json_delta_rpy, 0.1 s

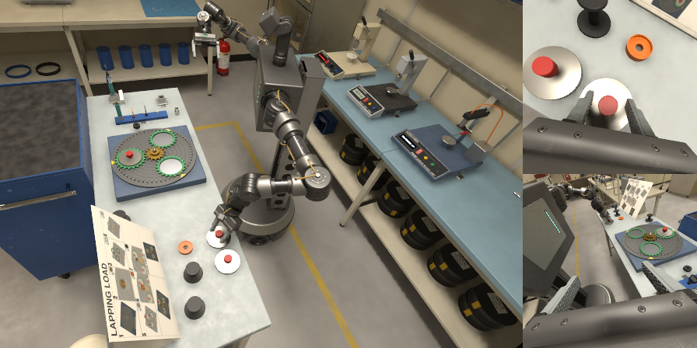R 390 -198 329, -12 87 -48, 99 16 4, 110. L 297 659 30, 39 32 -87, 63 -78 -1, 56. Base. Camera 306 1244 1093, -15 -65 -75, -99 6 14

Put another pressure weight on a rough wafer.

{"left": {"grip": 0.15}}
